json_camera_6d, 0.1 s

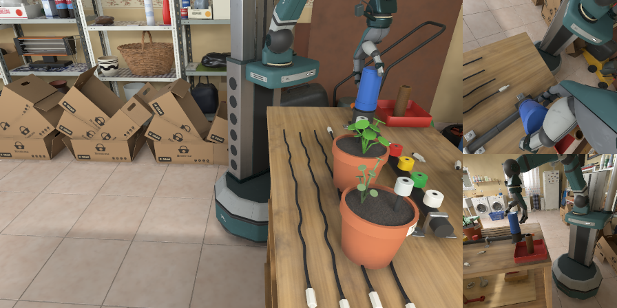R 390 -213 879, 13 98 -12, -14 14 98, 78, tips 15 0 124, 21 93 125, 4 93 125. Base. Camera 1249, -1 -87 -50
{"arm": {"position": [0.390, -0.213, 0.879], "rotation": [-0.982, 0.107, -0.157, -0.142, 0.138, 0.980], "gripper": 0.078, "thumb": [0.015, 0.000, 0.124], "index": [0.021, 0.093, 0.125], "middle": [0.004, 0.093, 0.125]}, "base": [0.000, 0.000, 0.000]}

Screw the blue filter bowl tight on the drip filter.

{"arm": {"position": [0.390, -0.213, 0.879], "rotation": [-0.982, 0.107, -0.157, -0.142, 0.138, 0.980], "gripper": 0.076, "thumb": [0.015, 0.004, 0.124], "index": [0.021, 0.090, 0.125], "middle": [0.004, 0.091, 0.125]}, "base": [0.000, 0.000, 0.000]}
